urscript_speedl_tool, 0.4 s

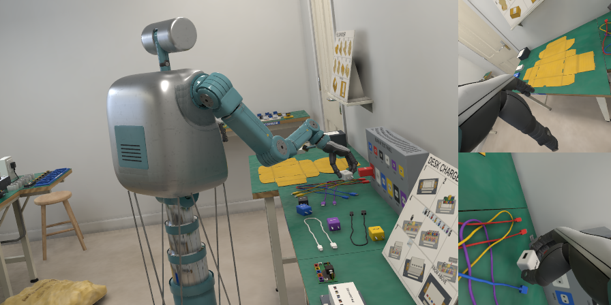R 376 559 2037, 10 91 -41, 97 0 25, 30, tips 15 21 124, 24 66 125, 7 67 125. L -119 409 2296, 0 100 0, -71 0 -70, 96, tips 15 12 123, 21 -106 124, 4 -106 125. Base. Camera 1424, -3 20 98, 99 15 0

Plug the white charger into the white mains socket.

speedl(in_tool([-0.096, -0.061, 0.025, -0.48, -0.01, -1.00]), a=5) # right
rq_move(214) # right
set_thumb([0.000, 0.000, 0.000]) # right
set_index([0.000, 0.000, 0.000]) # right
set_middle([0.000, 0.000, 0.000]) # right
speedl(in_tool([0.000, 0.000, 0.000, 0.00, 0.00, 0.00]), a=5) # left
rq_move(0) # left
set_thumb([0.000, 0.000, 0.000]) # left
set_index([0.000, 0.000, 0.000]) # left
set_middle([0.000, 0.000, 0.000]) # left
set_base([0.000, 0.000, 0.000])
